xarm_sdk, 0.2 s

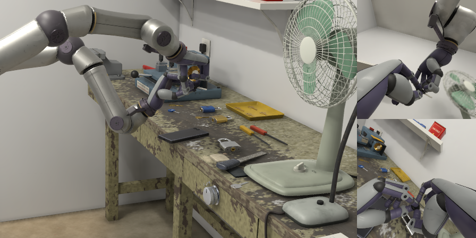R 762 0 184, 23 12 -97, 81 52 25, 0, tips 17 34 113, 25 68 115, 6 32 79, -11 28 70. L 749 14 192, 86 -49 12, -13 -44 -89, 0, tips 16 -42 136, 23 -56 137, 6 -37 95, -11 -28 78. Camera 415 -1747 608, 16 95 -28, 99 -16 3
right.set_servo_cartesian([761.7, -0.2, 183.6, 165.4, 1.3, 122.3])
right.set_gripper_position(0)
right.move_thumb(16.9, 33.8, 113.1)
right.move_index(24.6, 68.1, 114.6)
right.move_middle(5.5, 32.0, 78.5)
right.move_ring(-11.0, 28.0, 70.5)
left.set_servo_cartesian([749.3, 14.2, 192.1, -82.5, -26.6, -123.2])
left.set_gripper_position(0)
left.move_thumb(15.9, -41.6, 136.3)
left.move_index(22.8, -56.0, 137.0)
left.move_middle(5.5, -36.6, 95.1)
left.move_ring(-10.9, -28.0, 77.8)

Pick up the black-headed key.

right.set_servo_cartesian([761.3, -0.6, 184.0, 165.3, 1.3, 122.3])
right.move_thumb(16.4, 32.8, 112.5)
right.move_index(24.6, 69.6, 114.6)
right.move_middle(5.5, 32.1, 78.5)
right.move_ring(-10.9, 27.9, 70.6)
left.set_servo_cartesian([749.6, 14.7, 192.0, -82.6, -26.7, -123.1])
left.move_thumb(20.5, -73.3, 121.7)
left.move_index(19.9, -27.4, 119.6)
left.move_middle(5.5, -34.6, 90.1)
left.move_ring(-10.9, -27.5, 72.8)
